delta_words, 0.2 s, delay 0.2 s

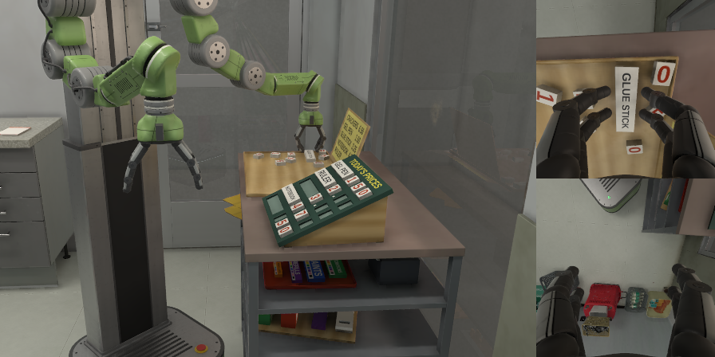R -219 355 1022, 0 100 0, 99 0 16, 126, tips 18 -74 147, 18 74 147, -18 74 147, -18 -74 147. L 166 523 1929, 0 100 0, 100 0 1, 42, tips 18 29 147, 18 -29 146, -18 -29 147, -18 29 147. Base. Camera 565, 0 32 95, 100 -1 0

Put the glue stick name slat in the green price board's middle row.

R right 0 tipaway 0r500500500 L down 12 near 1 close 1t500499500i500501500m500502500r500499500 B500500500
